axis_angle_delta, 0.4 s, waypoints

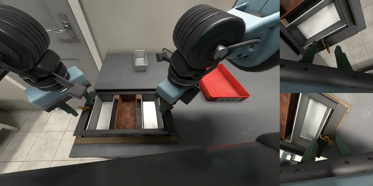R 354 -118 90, -1 0 -100, 55 -83 -1, 46. L 379 164 91, 0 -1 -100, -67 74 -1, 46. Base. Head -6 53. Camera 212 -8 363, 60 -6 -80, -11 -99 0

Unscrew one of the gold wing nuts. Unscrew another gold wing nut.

right position: 0.1 0.1 0.0; rotation: 0.00 0.00 -1.00 52.3
left position: 0.0 0.0 0.0; rotation: 0.01 -0.01 -1.00 52.3
base: 0.0 0.0 0.0
head: 0.1 0.0
